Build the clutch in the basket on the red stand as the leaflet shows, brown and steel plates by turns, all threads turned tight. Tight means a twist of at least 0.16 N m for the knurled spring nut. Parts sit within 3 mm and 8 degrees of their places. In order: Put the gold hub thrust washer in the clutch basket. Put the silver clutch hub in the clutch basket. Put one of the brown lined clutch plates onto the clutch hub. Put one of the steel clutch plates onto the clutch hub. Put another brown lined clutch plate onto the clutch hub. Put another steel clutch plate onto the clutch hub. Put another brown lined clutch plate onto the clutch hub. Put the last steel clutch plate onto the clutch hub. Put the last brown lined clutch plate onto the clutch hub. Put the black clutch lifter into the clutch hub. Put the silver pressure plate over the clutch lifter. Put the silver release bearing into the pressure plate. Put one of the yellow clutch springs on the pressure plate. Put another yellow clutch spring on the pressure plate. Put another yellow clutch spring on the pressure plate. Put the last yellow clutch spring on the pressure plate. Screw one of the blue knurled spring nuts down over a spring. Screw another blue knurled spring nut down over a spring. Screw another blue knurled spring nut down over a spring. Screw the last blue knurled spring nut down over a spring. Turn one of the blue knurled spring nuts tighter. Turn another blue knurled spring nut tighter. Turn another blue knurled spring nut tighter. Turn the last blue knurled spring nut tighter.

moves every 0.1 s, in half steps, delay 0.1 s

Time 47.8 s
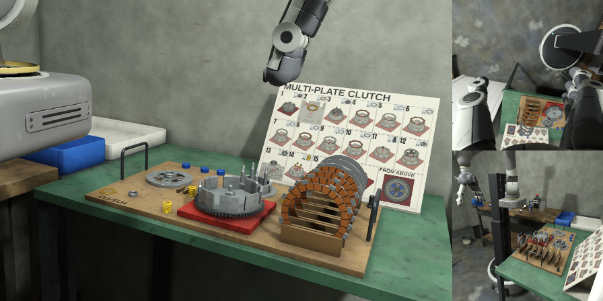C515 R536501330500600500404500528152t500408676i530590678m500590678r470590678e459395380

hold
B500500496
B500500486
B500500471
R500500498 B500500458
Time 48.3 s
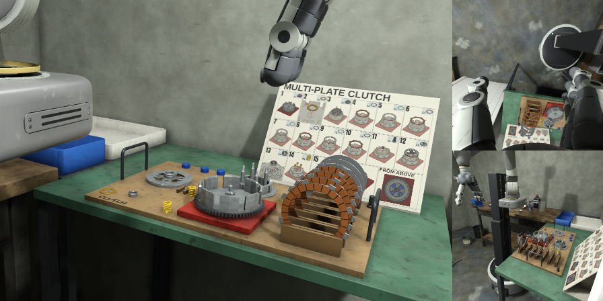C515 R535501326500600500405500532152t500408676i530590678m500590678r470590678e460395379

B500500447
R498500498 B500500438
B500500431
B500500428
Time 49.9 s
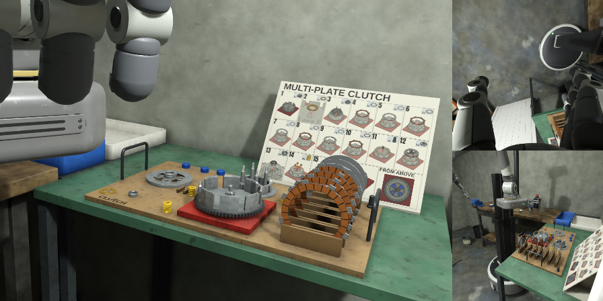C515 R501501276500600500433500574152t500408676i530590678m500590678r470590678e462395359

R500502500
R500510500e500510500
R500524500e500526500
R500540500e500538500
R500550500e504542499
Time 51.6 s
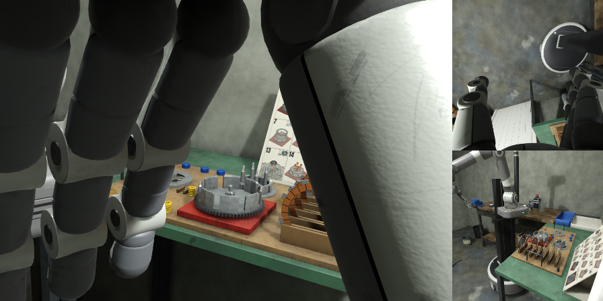C515 R501523276500600500433500574152t500408676i530590678m500590678r470590678e462417359

Ri500502499r500502499
Ri500511495r500511495
Ri500517491r500517491
Ri500523487r500523487
Ri500521487r500521487
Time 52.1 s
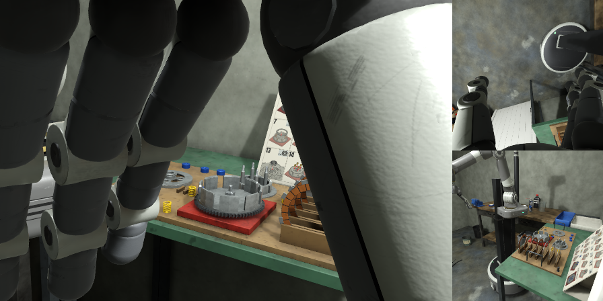C515 R501523276500600500433500574152t500408676i530602673m500590678r470602673e462417359

Ri500519487r500519487
hold
Ri500506495r500506495
hold
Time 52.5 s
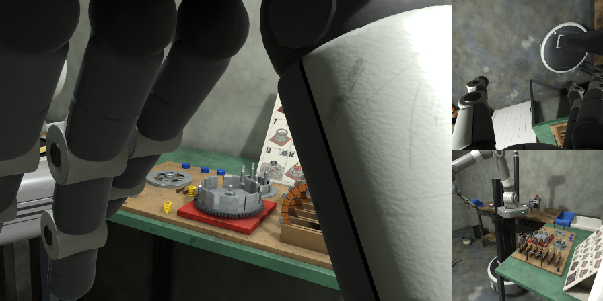C515 R501523276500600500433500574152t500407676i530623659m500590678r470623659e462417359

R500494500t500509500m500492500
R500486502t500512500m500488500
R507484509500492500500t500511500m500489500
R522490521500480500500t500509499m500490499
R541498540500462500500t500508499m500489499
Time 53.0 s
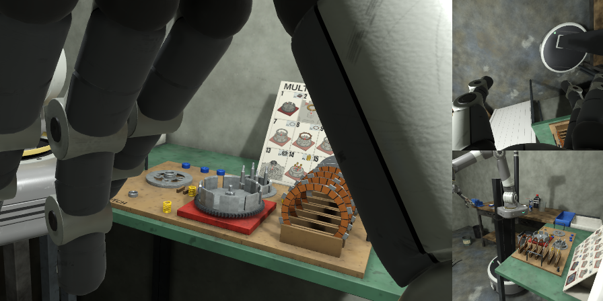C515 R503521278500600500430500571136t500419676i530625657m500578679r470625657e461417361

R559500564500442500500t500507500m500489500
R568500582500430500500t500507500m500488500
R569500592500424500500t500507500m500488500
R566500599500420500500t500507500m500488500
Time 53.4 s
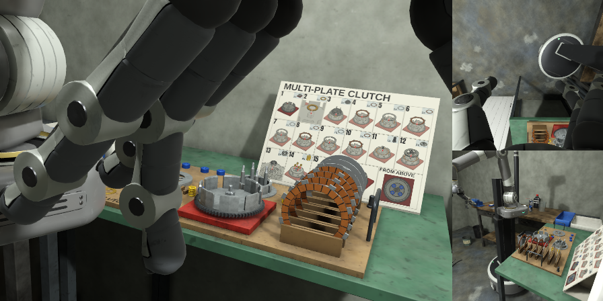C515 R516521293500600500406500533114t500427676i530625657m500564678r470625657e457415365

R561500604502420500500t500508499m500488500
R555500607502422500500t500508499m500488500
R550500610502422500500t500509500m500488500
R544500612502420500500t500509500m500488500
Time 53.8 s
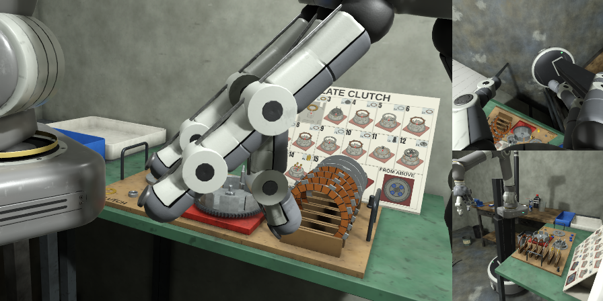C515 R527521313500600500402499479094t500435676i530625657m500552678r470625657e455414368

R536500614502420500500t500510500m500488500
R528500615502420500500t500510500m500488500
R522500616502422498500t500510500m500488500
R516500617502422498500t500511500m500488500
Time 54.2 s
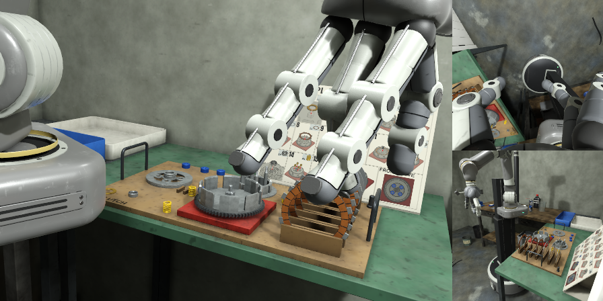C515 R536521338499600500433499426070t500445676i530625657m500538678r470625657e451414371

R509500618502420500500t500512500m500495500
R502500617500420500500t500512500m500495500
R496500618502420500500t500512500
R488500617502422500500t500512500
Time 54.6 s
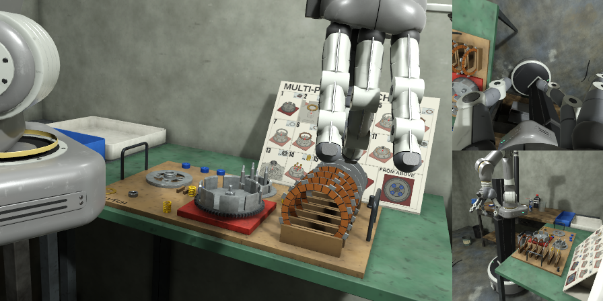C515 R538521364500600499488499401048t500457676i530625657m500528678r470625657e447413374

R484500614502422500500t500512500
R475498613502420500500t500507498i500499501m500487496r500499501
R469498612502420502500t500503500i500500499m500499500r500500499
R463500611500422502500t500506499i500499500m500493498r500499500
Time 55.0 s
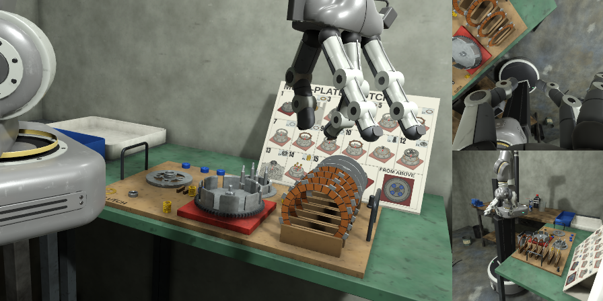C515 R533520393500600500554499416028t500470675i530624657m500521677r470624657e444413376

R458502608502422500500t500515496i500497503m500484494r500497503
R452500605502420500500t500502500i500505496m500505501r500505496
R443498602502420500500t500498501i500505496r500505496
R438500597502422502500
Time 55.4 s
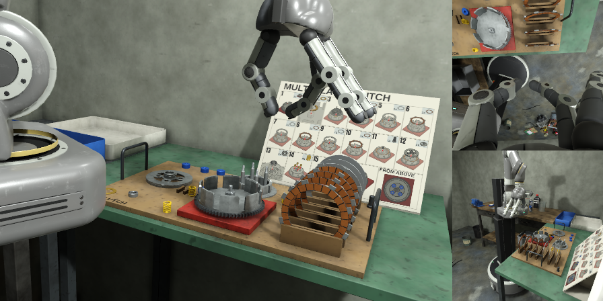C515 R525521414500600499590499456011t500478674i530621660m500512674r470621660e442413377

R434500594500422502500
R429500590500420500500
R425500587502420500500
R419500580502422502500
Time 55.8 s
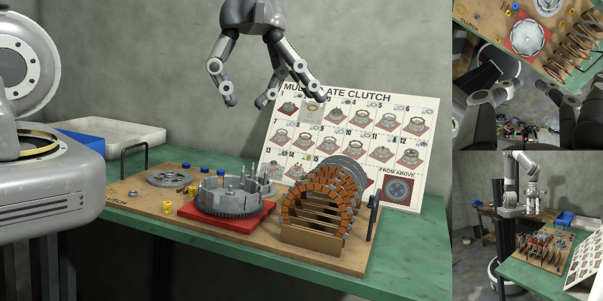C515 R510521435501600499599500516030t500473676i530624657m500526678r470624657e440412378

R417500576502422502500
R412502571502422502500
R407508565500420502500
R404526560500420500500
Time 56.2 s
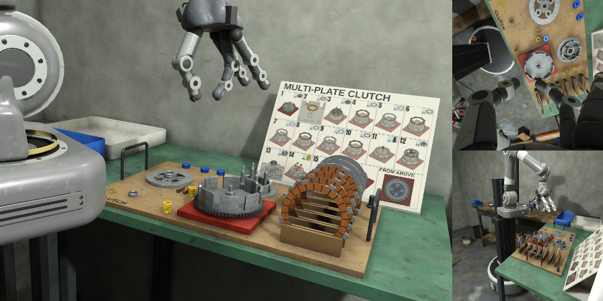C515 R492521452500600500571500570030t500472676i530625657m500526678r470625657e438412379

R402552556500420502500
R398572549500422502500
R395586543502422502500
R394590535502422502500
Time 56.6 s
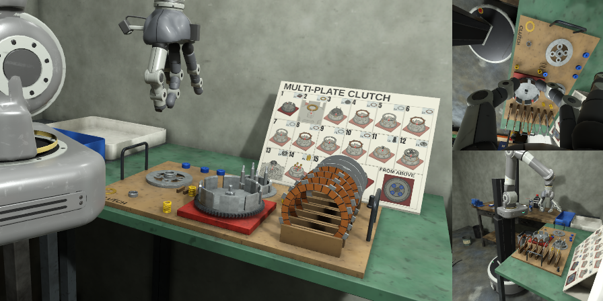C515 R467533465500600499510501599030t500472676i530625657m500526678r470625657e441413387

R397590528502424502500
R414590522502438502500
R437588512502454500500
R462574506502472500500
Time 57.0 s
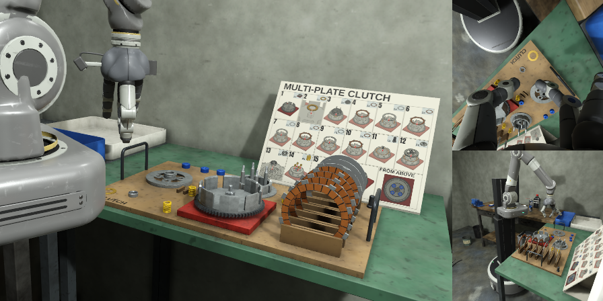C515 R448551471500600499462501593030t500472676i530625657m500526678r470625657e445416398

R484552501502488502500e524516539
R498530498
R502512500
R500502500
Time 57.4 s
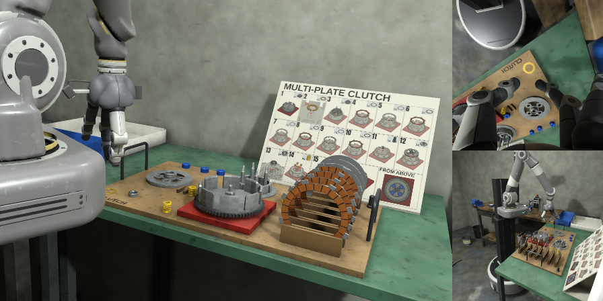C515 R442563471500600500450500587030t500472676i530625657m500526678r470625657e449419407

hold
hold
hold
hold
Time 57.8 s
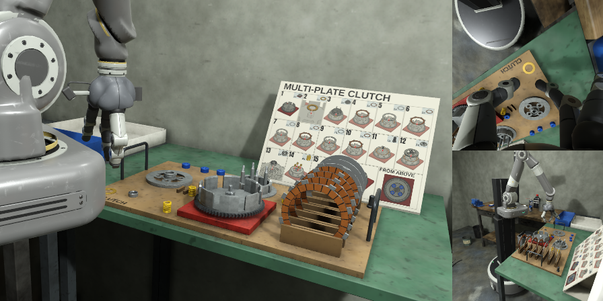C515 R442563471500600500450500587030t500472676i530625657m500526678r470625657e449419407

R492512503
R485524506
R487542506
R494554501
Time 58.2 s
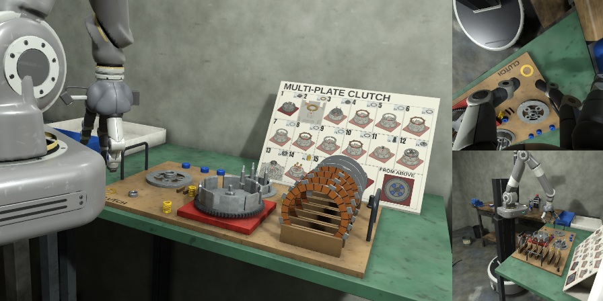C515 R440567472500600500450500587030t500472676i530625657m500526678r470625657e450420410

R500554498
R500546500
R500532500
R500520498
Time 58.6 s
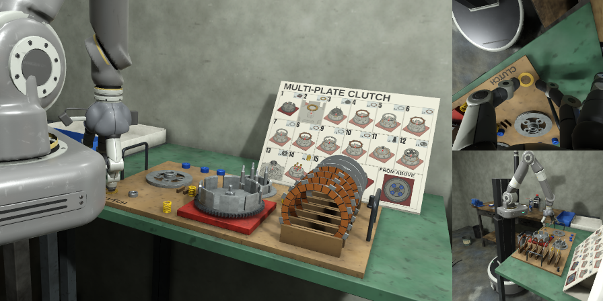C515 R440579473500600500450500587030t500472676i530625657m500526678r470625657e452426421

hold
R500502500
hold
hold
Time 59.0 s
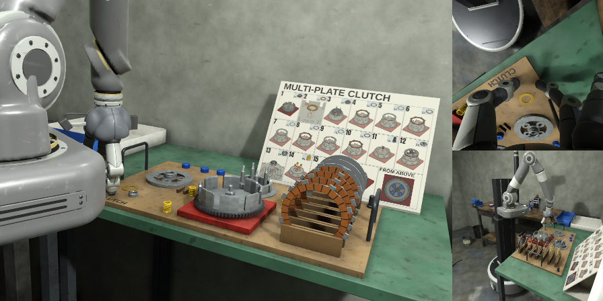C515 R440580473500600500450500587030t500472676i530625657m500526678r470625657e452427422

R500490500
R502478502500498500500
R511464506500486500500
R523456515500470500500
R532464523500456500500
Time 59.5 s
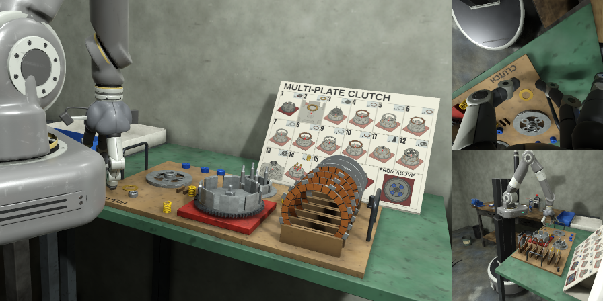C515 R442574474500600500444500583030t500472676i530625657m500526678r470625657e453424417

R539480526500448500500
R532492521500458500500
R521498515500474500500
R509500507500488500500
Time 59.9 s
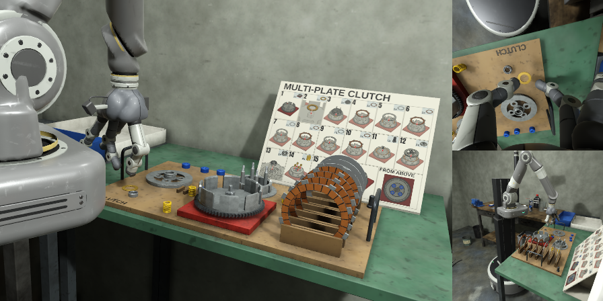C515 R448570478500600500421500562030t500472676i530625657m500526678r470625657e458425416

hold
R500500500
hold
hold
R504512501
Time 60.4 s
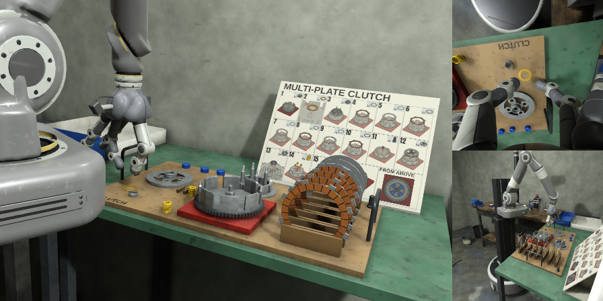C515 R449570479500600500418500558030t500472676i530625657m500526678r470625657e459425416

R507524503
R505534503
R502540500
R500534498
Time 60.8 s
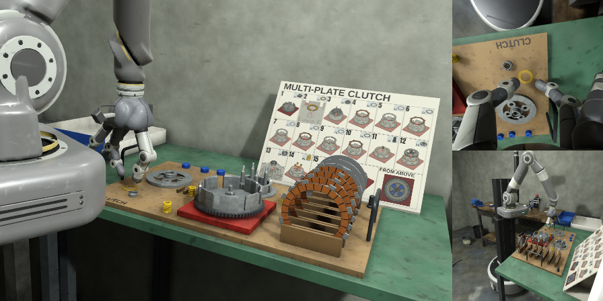C515 R450576480500600500418500558030t500472676i530625657m500526678r470625657e460427420

R500520500
R500508500
hold
hold
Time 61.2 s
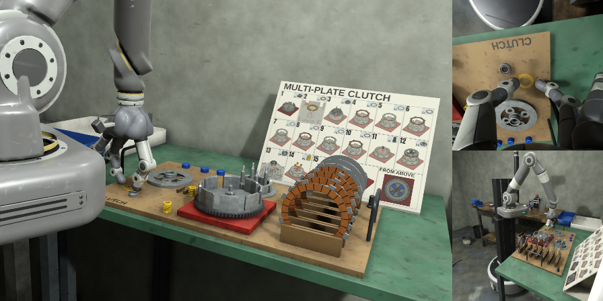C515 R450580480500600500418500558030t500472676i530625657m500526678r470625657e461430424

Rt500504500m500496500
Rt500505500
Rm500496500
Rt500505500m500496500
Rt500505500m500496500
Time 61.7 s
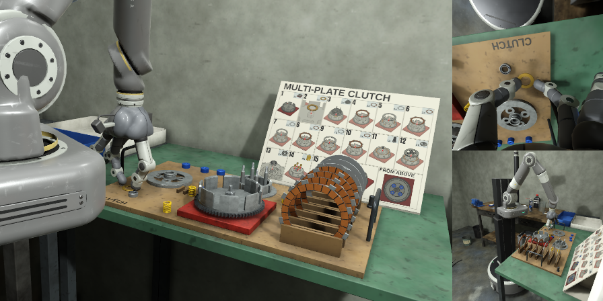C515 R450580479500600500418500558023t500476676i530625657m500522678r470625657e461430424

Rm500496500
Rt500505500m500496500
Rt500505500m500496500
Rm500496500
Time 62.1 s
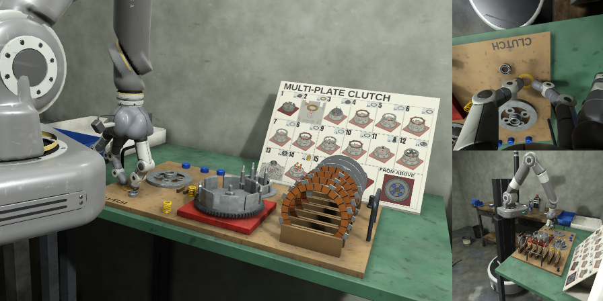C515 R450580479500600500418500558014t500481676i530625657m500518678r470625657e461430424

Rt500501499i500499500m500497499r500499500
Rt500504498i500496503m500493497r500496503
Ri500493506r500493506
R500500500i500492506m500493497r500492506
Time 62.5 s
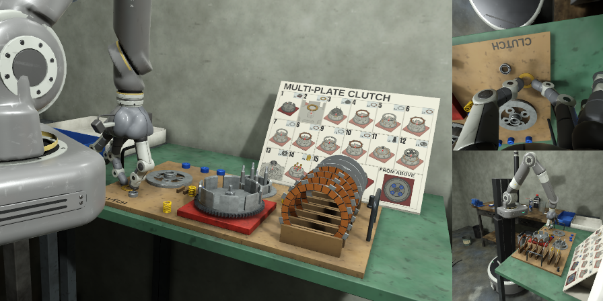C515 R450580479500600500418500558013t500481676i530622659m500518678r470622659e461430424

R500488500i500492506r500492506
R500468500i500492506r500492506
R506438497i500492505r500492505
R517414491500498500500i500492505r500492505
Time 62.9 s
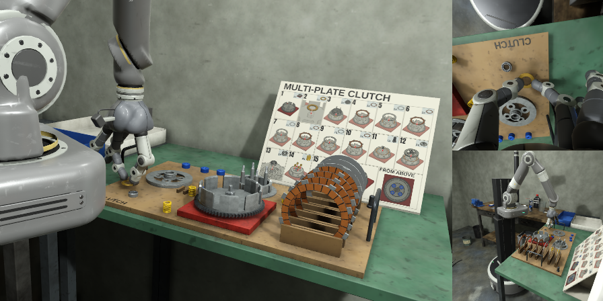C515 R451572479500600500418500558013t500481676i530612667m500518678r470612667e460426418

R542408481500496500500i500492505r500492505
R564416472498494500500i500493504r500493504
R587442462498492500500i500493504r500494504
R602468455498492500500
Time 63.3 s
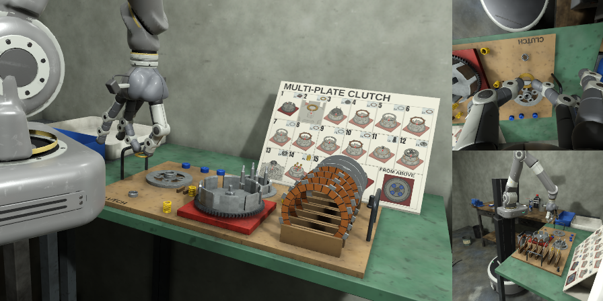C515 R461556475500600501416500554013t500481676i530604672m500518678r470604672e457420405

R610486452498492500500
R610496452500490500500
R608500453500490500500
R606504453500492498500
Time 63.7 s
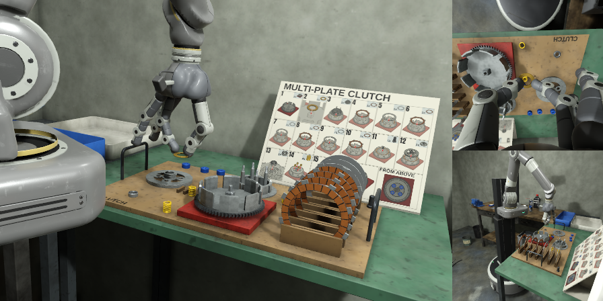C515 R487553463499600500412499547013t500481676i530600674m500518678r470601674e461418395

R598516456500492498500
R587528460498492498500
R562534472
R538532484500498500500
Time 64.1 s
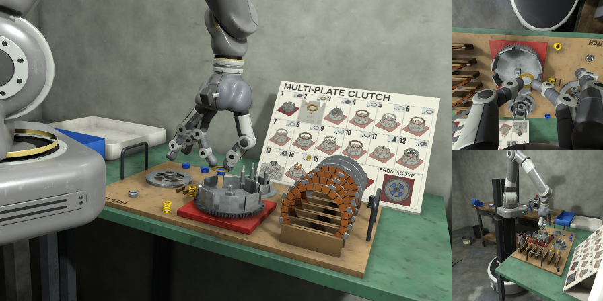C515 R505558455500600500410500543013t500481676i530600674m500518678r470601674e468420394

R517518493
hold
R498500500500500498500
hold
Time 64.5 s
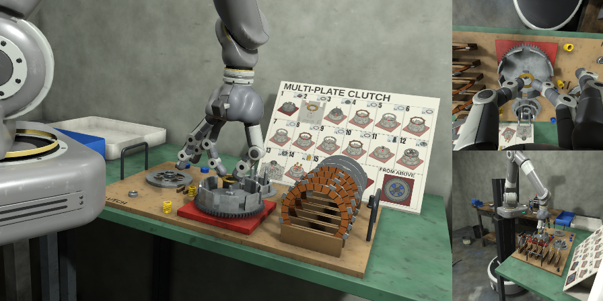C515 R508561454499600500409499542013t500481676i530600674m500518678r470601674e473422394

hold
hold
R502508500
R504520499
R504528499
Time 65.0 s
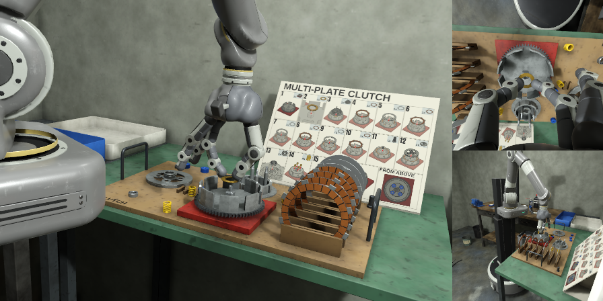C515 R508562454500600500409500542013t500481676i530600674m500518678r470601674e473422395

R502528498
R500524498
R500520500
hold
